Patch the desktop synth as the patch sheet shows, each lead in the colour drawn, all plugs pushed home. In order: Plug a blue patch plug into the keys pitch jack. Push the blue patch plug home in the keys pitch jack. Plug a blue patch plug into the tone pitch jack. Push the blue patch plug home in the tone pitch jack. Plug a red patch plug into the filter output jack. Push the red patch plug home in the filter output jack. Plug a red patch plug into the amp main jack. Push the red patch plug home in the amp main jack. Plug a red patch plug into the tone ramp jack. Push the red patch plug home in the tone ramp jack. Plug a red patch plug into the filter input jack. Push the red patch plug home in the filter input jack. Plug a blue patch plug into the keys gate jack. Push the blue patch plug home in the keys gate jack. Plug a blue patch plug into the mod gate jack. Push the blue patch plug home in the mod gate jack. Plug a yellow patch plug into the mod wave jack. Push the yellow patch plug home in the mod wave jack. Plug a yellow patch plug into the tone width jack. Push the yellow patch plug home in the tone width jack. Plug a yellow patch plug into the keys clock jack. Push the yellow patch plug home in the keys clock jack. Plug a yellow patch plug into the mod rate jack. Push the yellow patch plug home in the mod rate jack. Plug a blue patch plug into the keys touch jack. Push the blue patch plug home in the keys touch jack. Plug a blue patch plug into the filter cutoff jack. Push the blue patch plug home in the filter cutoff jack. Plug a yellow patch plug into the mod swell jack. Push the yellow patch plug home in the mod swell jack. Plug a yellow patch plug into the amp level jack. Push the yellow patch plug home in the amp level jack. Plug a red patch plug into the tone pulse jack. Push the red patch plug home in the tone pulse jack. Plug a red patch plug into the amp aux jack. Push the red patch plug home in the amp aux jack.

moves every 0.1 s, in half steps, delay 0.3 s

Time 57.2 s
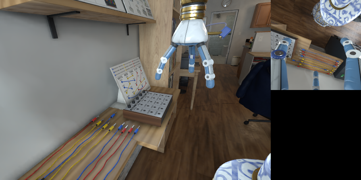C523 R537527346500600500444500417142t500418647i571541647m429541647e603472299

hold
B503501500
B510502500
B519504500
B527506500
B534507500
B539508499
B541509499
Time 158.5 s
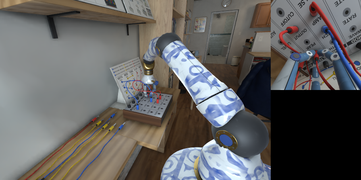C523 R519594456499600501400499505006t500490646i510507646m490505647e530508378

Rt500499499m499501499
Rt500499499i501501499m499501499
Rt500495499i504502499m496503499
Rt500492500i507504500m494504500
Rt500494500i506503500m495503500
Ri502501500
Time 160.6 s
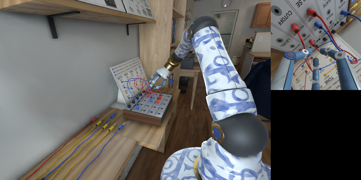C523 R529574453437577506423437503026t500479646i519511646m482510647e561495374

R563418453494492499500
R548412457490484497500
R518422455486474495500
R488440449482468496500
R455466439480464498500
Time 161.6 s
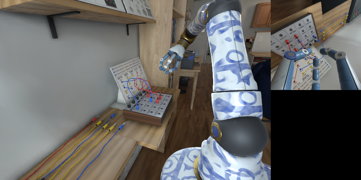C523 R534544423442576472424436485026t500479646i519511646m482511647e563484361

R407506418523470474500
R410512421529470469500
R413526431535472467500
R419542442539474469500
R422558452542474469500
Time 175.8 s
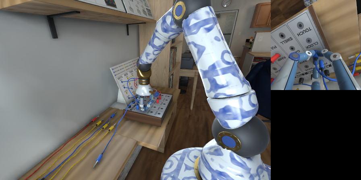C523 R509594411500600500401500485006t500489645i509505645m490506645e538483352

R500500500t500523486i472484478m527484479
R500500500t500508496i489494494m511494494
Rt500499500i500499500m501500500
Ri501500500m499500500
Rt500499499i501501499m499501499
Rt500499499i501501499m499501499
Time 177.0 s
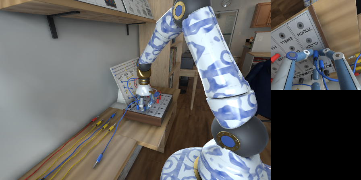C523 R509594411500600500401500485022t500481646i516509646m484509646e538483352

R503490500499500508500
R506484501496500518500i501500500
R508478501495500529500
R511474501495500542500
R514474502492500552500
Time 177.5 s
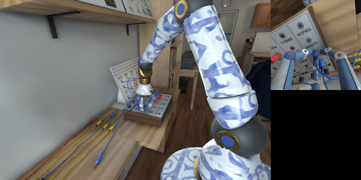C523 R510592411493600499401493485026t500479646i518511646m482511646e541482351

R515474503492498555500
R519470505494498553500
R528456506495500545500
R537442504496500534500
R542424495497500522500
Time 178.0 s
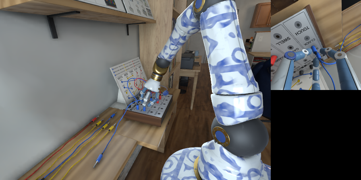C523 R512585411455589494412455487026t500479646i519511646m482511646e556480352

R547408489496500511500
R545396483490502503500
R537394476480506500500
R523406471463514496500
R508422468448520492500
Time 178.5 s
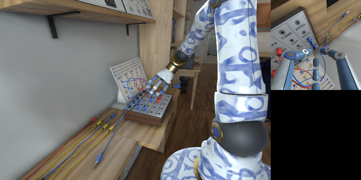C523 R522565411437577491424436490026t500479646i519511646m482511646e562476343

R480450462437524488500
R454478455429526484500
R434502448427526478500
R421520445429526474500
R416536444433528469500
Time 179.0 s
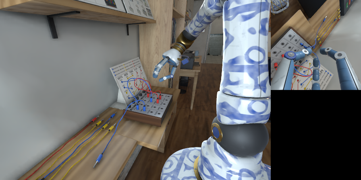C523 R523545401439574471421446529026t500479646i519511646m481511646e561475342

R417548443435528462500
R418554445438526457500
R416560444440526453500
R416562444446528448500
R416560441454528442500
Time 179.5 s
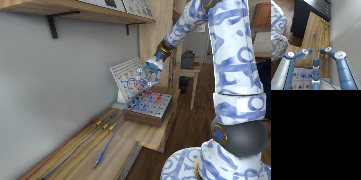C523 R502553385448563442427503568026t500479646i519511646m482511646e552480351

R415562440464530442500
R413562441474532441500
R418564445483536442500
R426570448490540442500
R444576460495538448500
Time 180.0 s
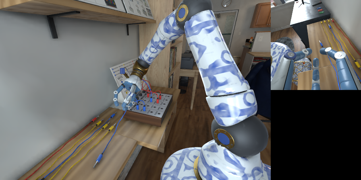C523 R479570368462558428466564569026t500479646i519511646m482511646e537487357

R461578472499532457500
R480572488501524469500
R493562498501516482500
R500544500502508493500
R500524500
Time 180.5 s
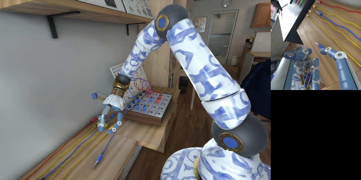C523 R464592357471569434524572565026t500479646i519511646m482511646e523492356

R500510500
hold
hold
hold
hold
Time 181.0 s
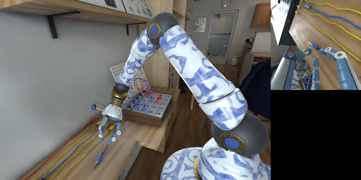C523 R463599357471571435529571564026t500479646i519511646m482511646e521495358

R496506488500494500500
R492512473499490498500
R489518463499486498500
R488520459500484500500
R487522464500486500500
R489522473500490500500
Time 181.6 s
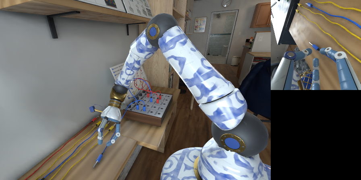C523 R462600353475570434526571566026t500479646i519511646m482511646e518496357

R493522485
R498522497501498502500
R500520500
R500516500
Rm500501501
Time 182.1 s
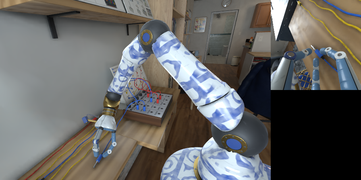C523 R460607346481570431519571568026t500479646i519511646m482511646e514500358

Rt500502500i498502501m501502501
Rt500508500i493499501m506500501
Rt500504500i497502501m502502501
Rt500503499i496501499m504501499
Rt500503499i496501499m505501499
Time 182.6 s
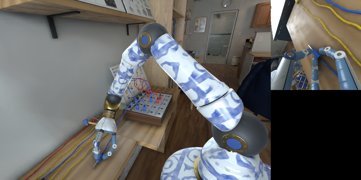C523 R460609346481571432519571568022t500480646i518507646m483507645e513501358

hold
R500502500
Rm503501500
hold
R500500500
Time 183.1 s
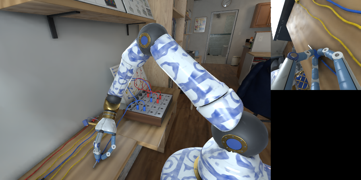C523 R460609346481571432519571568011t500487646i514505645m487505645e513501358

R500496500
hold
R500496500
R500484500
R500472500
R502460499
R502456499
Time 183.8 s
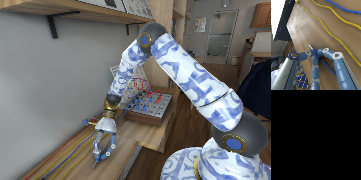C523 R460607346481571432519571568012t500487646i513506646m487506646e514500357

R500470500
hold
R500500500499500498500
hold
hold
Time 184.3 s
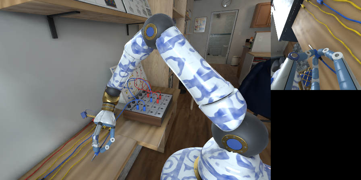C523 R460599346481571432519571568012t500487646i513506646m487506646e517496355

R500492500
R500482500500498503500
R504466502499494508500
R511452507500490516500
R528444516499482528500
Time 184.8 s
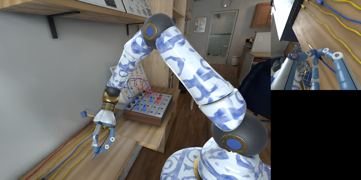C523 R460598346481570431518571568012t500487646i513506646m487506646e517495354

R549444527498474540500
R573450542497470548500
R592458552501468553500
R601462558512470557500
R603464557520472558500
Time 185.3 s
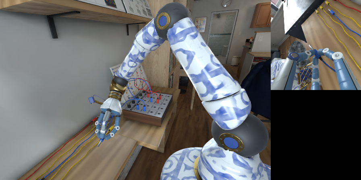C523 R473583353473562426478571567012t500487646i514507646m487506646e529489355

R603466554530474558500
R600466553540478558500
R599466552550478555500
R595468553557478550500
R584474559560478544500
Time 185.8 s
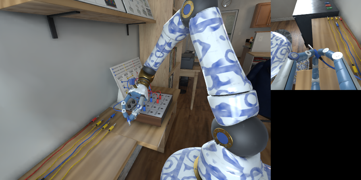C523 R497574367458561433436533570012t500487646i513507646m487506646e548481353

R574480569562480540500
R565488579566478535500
R557494585568478528500
R550498590570480524500
R545500589569482520500
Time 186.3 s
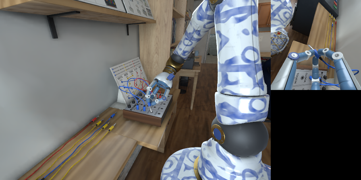C523 R518567386440570461423465554012t500487646i514506646m487506646e560476344

R535504590565484515500
R522510587556486510500
R509524577542490505500
R498540560525496503500
R494548538513500500500
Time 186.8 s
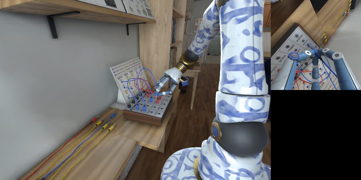C523 R528568411431572493427432507012t500487646i513506646m487506646e564478347

R494550518
R495538507
R498524501
R500510500500500500500
hold
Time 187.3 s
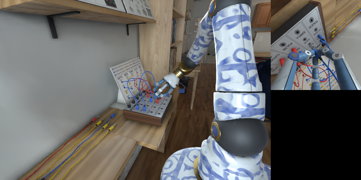C523 R528580420431572500428431497012t500487646i513506646m487506646e566482357

hold
hold
hold
R500510500502500499500
R499518498
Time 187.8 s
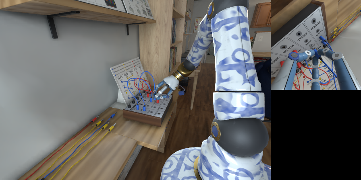C523 R528581420431572500428431497012t500487646i514506646m487506646e566483358

R499522498
R500522500500500497500
R500522500
R499520498500500500500
R500516500
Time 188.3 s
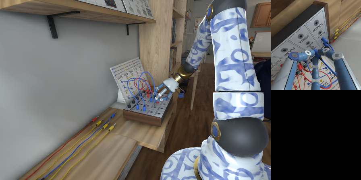C523 R528586420432573500427432496012t500487646i514506646m487506646e566484360

R500514500
R500508500
hold
hold
R500500500
